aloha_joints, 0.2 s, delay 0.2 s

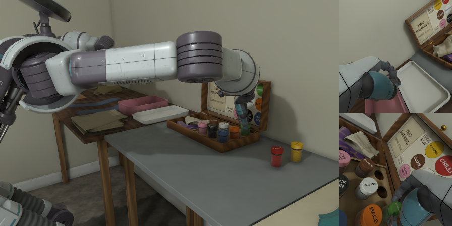R joints -44 122 61 90 103 -33 -25, 845 -352 78, 15 -11 -98, 68 73 2, 33, tips 21 31 153, 31 84 154, 6 86 154. L joints 149 74 -113 131 65 -60 55, 646 277 207, 8 -1 -100, -98 17 -8, 0, tips 44 -96 117, 41 -136 150, 8 -50 80. Torso joints 369. Base. Camera -131 -1148 497, 56 78 -28, 81 -59 -4
[2.597, 1.290, -1.971, 2.279, 1.132, -1.050, 0.951, 0.00, 0.044, -0.096, 0.117, 0.041, -0.136, 0.150, 0.008, -0.050, 0.080, -0.766, 2.129, 1.058, 1.574, 1.794, -0.583, -0.429, 0.28, 0.021, 0.031, 0.153, 0.031, 0.084, 0.154, 0.006, 0.086, 0.154, 0.369, 0.000, 0.000, 0.000]

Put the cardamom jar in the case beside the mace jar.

[2.597, 1.289, -1.972, 2.278, 1.132, -1.049, 0.951, 0.00, 0.044, -0.096, 0.117, 0.041, -0.136, 0.150, 0.008, -0.050, 0.080, -0.773, 2.131, 1.056, 1.571, 1.795, -0.575, -0.431, 0.27, 0.021, 0.031, 0.153, 0.031, 0.085, 0.155, 0.006, 0.086, 0.154, 0.369, 0.000, 0.000, 0.000]
